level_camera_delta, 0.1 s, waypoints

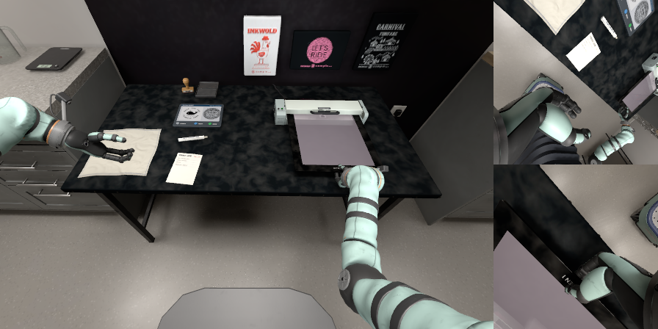R 345 634 480, 2 25 97, -1 97 -25, 0, tips 13 33 103, 18 44 106, 4 44 105. L -303 394 367, 100 -1 0, -1 -100 0, 30, tips 12 -18 104, 18 -61 105, 4 -61 105. Base. Head 0 48. Camera 676, 0 79 62, 100 0 0

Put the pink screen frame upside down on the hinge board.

R500499499499499499501t505532480i497475485m500488493 L500500499501500500501t500500500i500500500m500500500 B428501500 E500500
